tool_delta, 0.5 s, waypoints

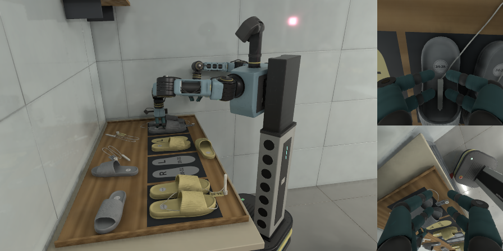R 31 454 1636, -9 97 -24, 93 0 -36, 26, tips 19 -21 131, 19 21 131, -19 21 131, -19 -21 131. L -190 571 1423, -1 100 -1, -17 1 99, 16, tips 19 16 109, 19 -16 109, -19 -16 109, -19 16 109. Base. Camera 599, -1 37 93, 100 3 0

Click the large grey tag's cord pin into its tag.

R500500500500500500501t500500500i500500500m500500500r500500500 L523500427499499500501t500500500i500500500m500500500r500500500 B500500500
